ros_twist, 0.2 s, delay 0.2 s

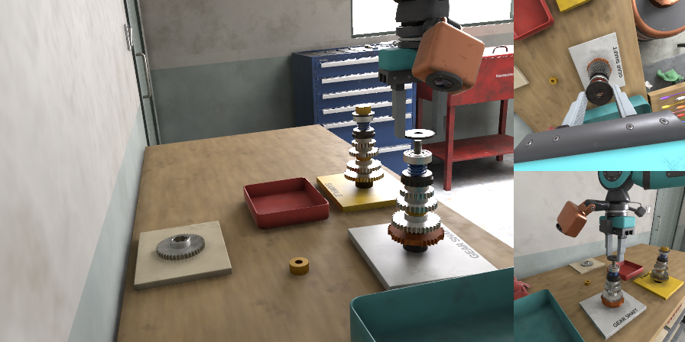R 458 450 220, 0 0 -100, -97 -25 0, 47. Camera 554 1173 402, 21 -93 -32, -98 -19 -8

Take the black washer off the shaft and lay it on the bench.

twist: {linear: {x: 0.102, y: -0.151, z: 0.035}, angular: {x: 0.00, y: 0.00, z: -0.34}}
gripper: {position: 0.037}
